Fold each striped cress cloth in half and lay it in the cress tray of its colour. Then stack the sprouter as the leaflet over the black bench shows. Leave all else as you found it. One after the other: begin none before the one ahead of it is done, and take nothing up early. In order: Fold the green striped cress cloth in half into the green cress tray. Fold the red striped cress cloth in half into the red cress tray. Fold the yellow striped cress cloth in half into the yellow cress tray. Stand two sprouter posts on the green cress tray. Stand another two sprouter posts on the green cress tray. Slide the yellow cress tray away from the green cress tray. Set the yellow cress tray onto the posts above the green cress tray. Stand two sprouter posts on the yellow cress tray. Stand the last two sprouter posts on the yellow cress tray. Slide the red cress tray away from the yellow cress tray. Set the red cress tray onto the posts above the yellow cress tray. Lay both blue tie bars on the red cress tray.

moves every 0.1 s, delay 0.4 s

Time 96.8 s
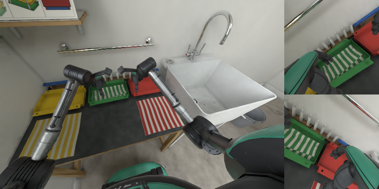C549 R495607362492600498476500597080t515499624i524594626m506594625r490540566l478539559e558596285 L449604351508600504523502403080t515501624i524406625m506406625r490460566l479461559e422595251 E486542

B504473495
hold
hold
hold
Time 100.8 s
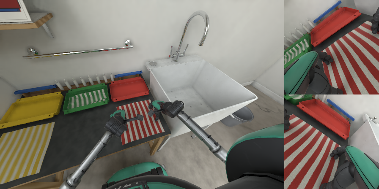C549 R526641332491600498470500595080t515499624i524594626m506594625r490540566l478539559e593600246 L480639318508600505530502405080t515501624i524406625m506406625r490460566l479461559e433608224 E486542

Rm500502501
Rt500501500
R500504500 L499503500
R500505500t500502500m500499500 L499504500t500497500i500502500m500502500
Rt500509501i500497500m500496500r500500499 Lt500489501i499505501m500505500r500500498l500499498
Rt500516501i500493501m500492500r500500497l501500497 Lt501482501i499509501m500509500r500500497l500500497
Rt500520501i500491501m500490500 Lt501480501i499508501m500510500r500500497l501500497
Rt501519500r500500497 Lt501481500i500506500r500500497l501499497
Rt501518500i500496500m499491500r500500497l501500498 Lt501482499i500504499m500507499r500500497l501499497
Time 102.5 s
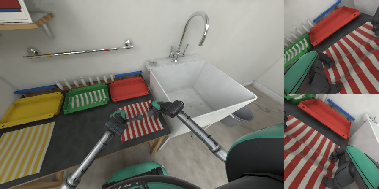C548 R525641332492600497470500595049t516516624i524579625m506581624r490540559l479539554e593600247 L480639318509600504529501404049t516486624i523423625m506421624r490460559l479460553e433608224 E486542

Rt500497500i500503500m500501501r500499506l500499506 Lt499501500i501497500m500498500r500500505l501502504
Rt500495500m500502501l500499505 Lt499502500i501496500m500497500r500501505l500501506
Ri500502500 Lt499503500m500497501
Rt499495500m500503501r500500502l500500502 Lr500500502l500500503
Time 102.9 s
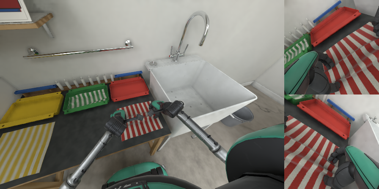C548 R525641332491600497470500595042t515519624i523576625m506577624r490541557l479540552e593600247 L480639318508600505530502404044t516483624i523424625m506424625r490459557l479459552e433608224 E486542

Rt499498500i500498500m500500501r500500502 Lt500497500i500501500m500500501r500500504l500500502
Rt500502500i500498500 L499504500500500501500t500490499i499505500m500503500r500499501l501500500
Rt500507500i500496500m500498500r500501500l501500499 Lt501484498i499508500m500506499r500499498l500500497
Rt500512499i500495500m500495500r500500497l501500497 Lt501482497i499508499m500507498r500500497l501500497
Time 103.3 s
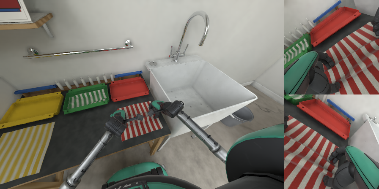C549 R525641332491600498470500595045t516517624i524579625m506577624r490540563l478539557e593600246 L480639318508600504530502405048t515484624i524421625m506422625r490460563l479461558e433608224 E486542

Rt501516497i499493499m500493499 Lt501483497i500507499m500508498r500500497
Rt501517497i499494499m499491499r500500497l501500498 Lt500487498m500505500r500500497l501499498
Rt500508499i500495500m499491499r500500497l500501498 Lt500493499i500502500m500502501l500500498
Rt499500501i500499501m499493500l500500498 Lt499497500r500500497l500500498
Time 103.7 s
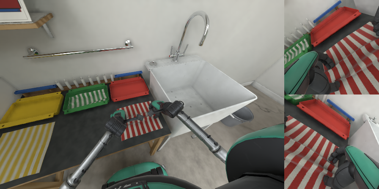C548 R525641332491600498470500595043t516519624i524576625m507577624r491540565l479539558e593601247 L480639318508600505530502404038t516479624i523426625m506426624r490459563l479461557e433608224 E486542

Rt499496501r499500497l500500498 Lt499500501i500500501m500500501r500499497l500500498
Rt499496501r499501498l500501498 Lt499501501i500499501m500499501r499499499l500499499
Rt500496501i501500500m500495500l500501499 Ll500499500
Rt500496501r500502501l500500501 Lm500499501r500500502l500500502
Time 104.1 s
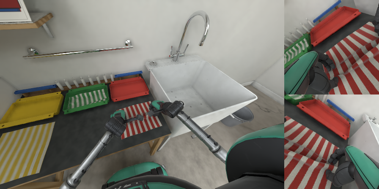C549 R525641332491600498470499595021t516535622i523568625m506573624r491540561l479540555e593600246 L480640318508600504530502404024t516471623i523432624m506432623r490460560l479460554e433608224 E486542

Rt500496501i501501500m500496500r500501502 Lt499502501r500500503
Ri500501500r500500503l501499502 Lr500500503l501501503
Rl501500502 Lr500500503
Rt500498501r500500502l501500502
Rt500501500i500499500m500495500r500500502l500500502 Lt499498500i500502500m500501500l500500501
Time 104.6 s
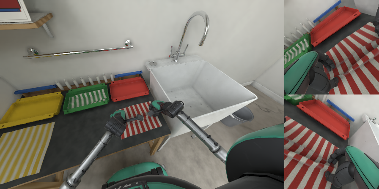C549 R525641333491600498470499595026t516530623i524569625m506573625r490541559l478541553e593600246 L480639318508600505530502405025t516471623i523431625m506432624r490459559l478460554e433608224 E486542

R501504498t500505499i500497499m500493499r500500499l500500499 L500503500t500494499i500504500m500503500r500500499l500499499
Rt500508498i499496499m499492499r500500497l500500498 Lt500491498i500505499m500504499r500500497l500500498
Ri499496499 Lt500491498i500505499m500505499l501499498
Rm499492499r500500497l501501498 Lt500491498r500500497l501499498
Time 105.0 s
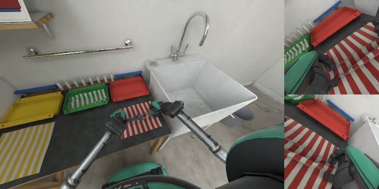C549 R525641333491600498470499595028t515528624i524570625m507573625r490541562l479540556e593600246 L480639318508600505530502405025t516471624i523431625m506432624r490459563l479461557e433608224 E486542

Rt500502500i500498500r500501497l501501498 Lm500504499r500499497l500499498
Rt500502500m500493499l500501498 Lt500496499i500503500l500500498
Ri500498500m500493499l500501498 Lt500497499m500504499r500499498l500500498
R501503498t500502500i500498500m500493499r499501498 Lt500497499r499499498l500499498
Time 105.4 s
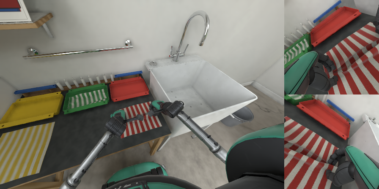C549 R525641332491600498470499595018t516536622i523566624m506571625r490541560l479540554e593600246 L480639318508600505530502405015t516466623i523436624m506435624r490459560l479460555e433608224 E486542

Rt500502499i500498500l500501499 Li499503499m499504500
Rt500502499i500498500m500494499 Lt500498500
Rt500502500
Rr500501500 Lt499498500
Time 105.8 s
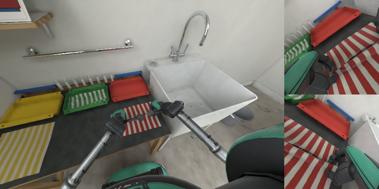C549 R525641332491600498470499595013t516537622i523564624m506567624r490542557l478541552e593600246 L480640318508600505530503405009t516461622i524438625m507437623r490458557l479459552e433608224 E486542

Ri500499500m499496500 Li500502500m500504500
Rt500502500i500498500m499495500 Lt500498499m500504499
Rt500502499 Lt500497499i500502500
Rt500502499i500498500m500495499 Li500502500m500504499
Rt500502500m500495499
Rm500495499
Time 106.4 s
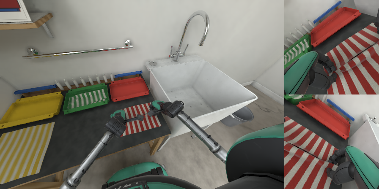C549 R525641332491600498470499595007t516540622i523561624m506564624r490543556l478542551e593600246 L480639318508600505530503405005t516460622i523440624m506438624r490458556l478458551e433608224 E486542

Rt500502500i500499500 Li500502499m500504499
Ri500498499m500495499
Rt500504499i500497499m500495499 Lt500496499i500503499m500505499
Rt500505498i500497499m500494499 L500501498t500495499
R500501499i500497499
Rt500505498i499496499 L500500499t500495498i499503499m499506498
R500500499 L500500499t500495498i499504499
Rt500506498
Rm499495498 L500500499
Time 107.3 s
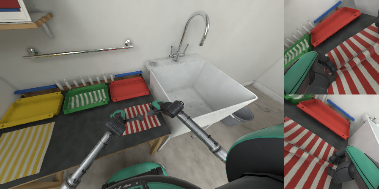C549 R526641332491600498470500595001t516543622i523558624m506559624r490543556l478542551e593600246 L480639318507600505530503405002t516458622i523442624m507440624r490458556l478458551e433608224 E486542

Ri500496499
hold
Rm500495498 L500500500t500494498
Rt500507498
Lm500505498
Li500504499
Ri499495498m500494498
Rt500507497
Li499505499
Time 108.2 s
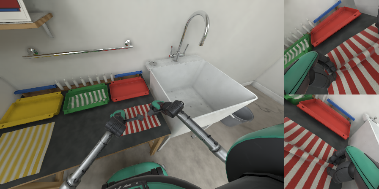C549 R525641332492600497470500595000t516543622i523558625m506558624r490543556l478542551e593600246 L480639318508600505530502405000t516457622i523442624m506442624r490458556l478458551e433608224 E486542

Ri499495499
hold
R500500500 Lt500493498
R500499500 L500499500
R500498500t500508497 L500498500m500505498
R500496500 L500497500i499505498
R500494500 L500495500t500493497
R500493500 L500493500
R500492500 L500491500
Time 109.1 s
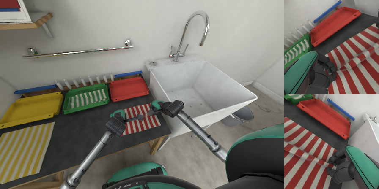C549 R525641332492600497470501595000t516542622i523557625m507557624r490543556l478542551e593600246 L480639318508600505530502405000t516457622i523443625m506443624r490458556l478458551e433608224 E486542

R500491500 L500490500
R500490500 L500490500
R500489500 L500490500
R500488500 L500488500
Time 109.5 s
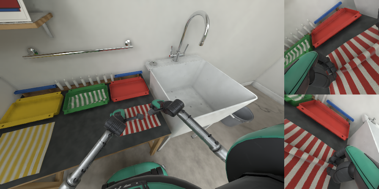C549 R525639332492600497470500595000t516542622i523557625m507557624r490543556l478542551e593600247 L480637318508600504530502405000t516457622i523443625m506443624r490458556l478458551e433608224 E486542

R500486500 L500485501
R500483500 L500482501
R500479501 L500480501e500499510
R500478501 L499478501e500498511
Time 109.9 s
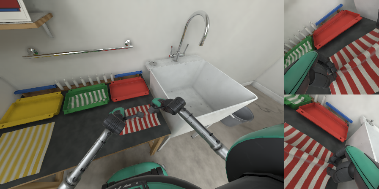C549 R525635332492600497470500595000t516542622i523557625m507557624r490543556l478542551e593600248 L480633318508600505530502405000t516457622i523443625m506443624r490458556l478458551e434608225 E486542

R499477501 L499477502e501498511
R499478502 L499477503
R499480503 L499480503e500497513
R499483504 L499483504e495496515
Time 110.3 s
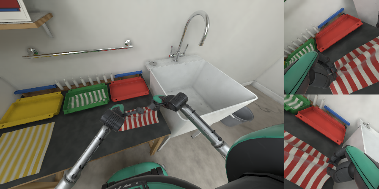C549 R525627332491600497470500595000t516542622i523557625m507557624r490543556l478542551e594600250 L480625318508600505530502405000t516457622i523443625m506443624r490458556l478458551e434608227 E486542

R499486506 L498487506e492495516
R497489509 L497489509e494495516
R495491513 L495490513e498495515
R494492516 L494491517
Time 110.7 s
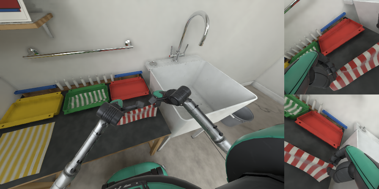C549 R525619333492600497470500595000t516542622i523557625m507557624r490543556l478542551e593599254 L479617319508600505530502405000t516457622i523443625m506443624r490458556l478458551e435607232 E486542

R494493518 L494494519e498494515
R495495518 L495496518e492491517
R495496516 L494497516e490491516
R496497512 L496497512e494494510
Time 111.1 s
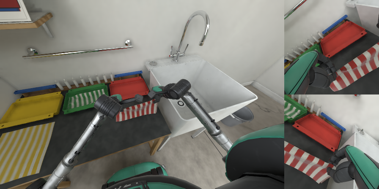C549 R524615337492600497470501595000t516542622i523557625m507557624r490543556l478542551e591599259 L478612323507600504530502405000t516457622i523443625m506443624r490458556l478458551e433605238 E486542

L498499506e498497504
L500499501
R500500499
hold
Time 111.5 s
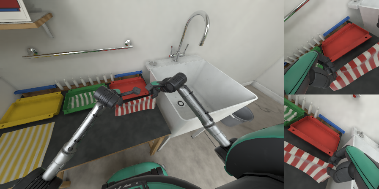C549 R522613344492600497470501595000t516542622i523557625m507557624r490543556l478542551e587599266 L476611330507600504530502405000t516457622i523443625m506443624r490458556l478458551e430602245 E486542

hold
hold
R500500500 L499500500
hold
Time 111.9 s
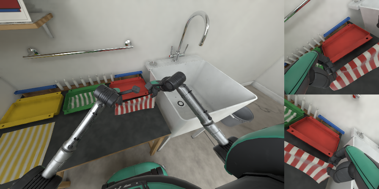C549 R521613345492600497470500595000t516542622i523557625m507557624r490543556l478542551e586599267 L475611331508600504530502405000t516457622i523444625m506443624r490458556l478458551e430601246 E486542

R499500501 L499500500
hold
R500500500
L500500500
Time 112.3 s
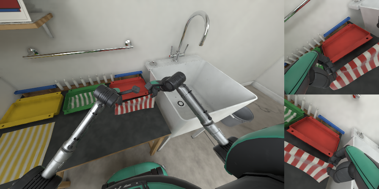C549 R521613345492600497470500595000t516542622i523557625m507557624r490543556l478542551e586599267 L475611331508600505530502405000t516457622i523443625m506443624r490458556l478458551e430601246 E486542

hold
hold
hold
hold
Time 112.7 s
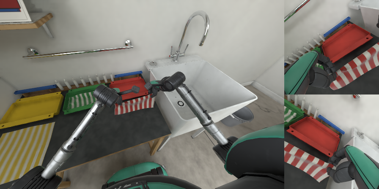C549 R521613346492600497470500595000t516542622i523557625m507557624r490543556l478542551e586599267 L475611331508600504530502405000t516457622i523443625m506443624r490458556l478458551e430601246 E486542

hold
hold
hold
hold
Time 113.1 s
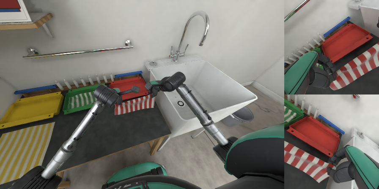C549 R521613346492600497470500595000t516542622i523557625m507557624r490543556l478542551e586599267 L475611331508600504530502405000t516457622i523443625m506443624r490458556l478458551e430601246 E486542

R498501504 L498502504
R497503509 L497504508
R495505513 L496505513
R495506515 L495505515
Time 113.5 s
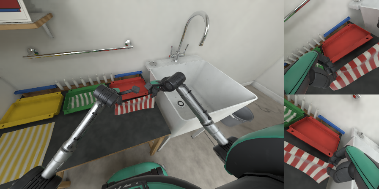C549 R521613346492600497470500595000t516542622i523557625m507557624r490543556l478542551e586599267 L475611331508600504530502405000t516457622i523443625m506443624r490458556l478458551e430601246 E486542

R494506517 L494506517
R494506517 L494506517
R494506517 L494506518
R494506518 L494506518
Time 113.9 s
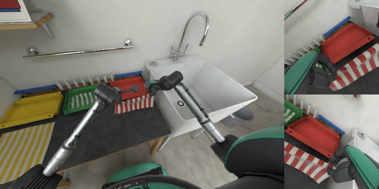C549 R520615349492600497470501595000t516542622i523557625m507557624r490543556l478542551e585599269 L474612335507600504530502404000t516457622i523444625m506443624r490458556l478458551e430601247 E486542

R494506518 L493507518e494493511
R494506518 L493506518e489490513
R493506518 L493506518e492490512
R493505519 L494505518e499493510
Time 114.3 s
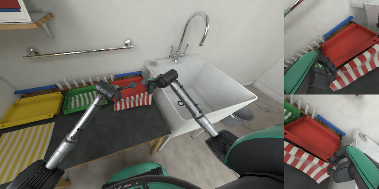C549 R518617356492600497470501595000t516542622i523557625m507557624r490543556l478542551e581599274 L472615342507600504530502404000t516457622i523444625m506443624r490458556l478458551e431599250 E486542

R494504519 L495505518e502494509
R495505518 L494505518e502494509
R494505518 L494504518e498491511
R494505518 L494505518e494489513
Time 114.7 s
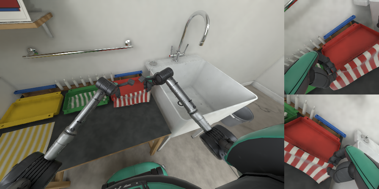C549 R515620364492600497470501595000t516542622i523557625m507557624r490543556l478542551e577598278 L469618350507600504530502404000t516457622i523444625m506443624r490458556l478458551e428596254 E486542

R493505518 L493505518e496489512
R493505518 L493505519
R494505518 L494505518
R494506518 L495507517
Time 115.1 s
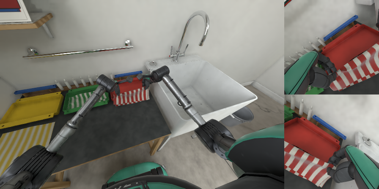C549 R513622372492600497470501595000t516542622i523557625m507557624r490543556l478542551e572596283 L467620357507600504529502404000t516457622i523444625m506443624r490458556l478458551e428593259 E486542

R494507518 L495507517
R494507518 L495507518
R494507517 L494507518
R494508517 L494508517
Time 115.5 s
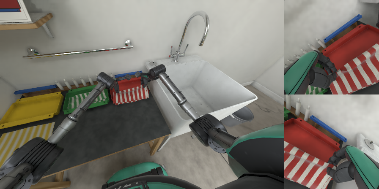C549 R510625379492600497470501596000t516542622i523557625m507557624r490543556l478542551e568594288 L464622365507600504529502404000t516457622i523444625m506443624r490458556l478458551e429589263 E486542

R494509517500499500500 L494509516
R494509517 L494509516
R494509517 L494509517
R494510517 L494510518
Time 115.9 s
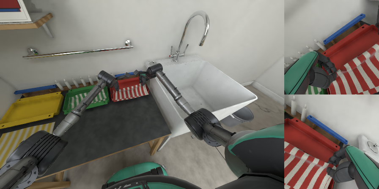C549 R508628386492600497471501596000t516542622i523557625m507557624r490543556l478542551e563591292 L462625372508600504529501404000t516457622i523444625m506443624r490458556l478458551e432586267 E486542

R494511517 L495511517
R494511516 L495511515501499500500
R495509513 L495509513
R496507511 L496508512
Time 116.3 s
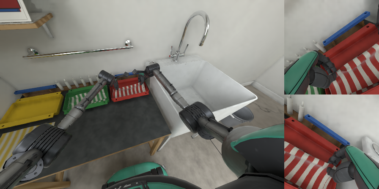C549 R506632394492600496470501595000t516542622i523557625m507557624r490543556l478542551e557586297 L460629379508600504529501404000t516457622i523444625m506443624r490458556l478458551e435583272 E486542

R496506509 L498506509
R497505508 L498505507
R498504505 L498504505e503490507
R499503503 L498502504e501491506
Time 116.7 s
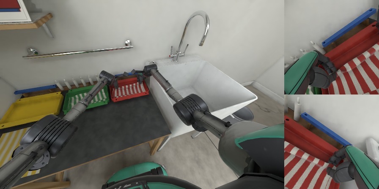C549 R504636400492600496470501595000t516542622i523557625m507557624r490543556l478542551e550580301 L458634385508600504530502405000t516457622i523444625m506443624r490458556l478458551e440578277 E486542

hold
R499499501
hold
hold
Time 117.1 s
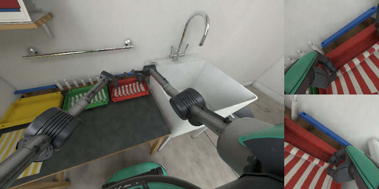C549 R503638403492600497470501595000t516542622i523557625m507557624r490543556l478542551e546575304 L457636388508600505530502405000t516458622i523444625m506443624r490458556l478458551e444573280 E486542

hold
Rt500506498i500496498m499496498 L500500500t500494498i500503499m500503499
R500500501t499498500i500501499m500501499r500500503l501498503 Lt499502500i500498500m500498500r500500502l501501503
Rt499489502i501506501m500506501r500496506l501498506 L500500501t499511502i501493501m500493502r500502507l501502507
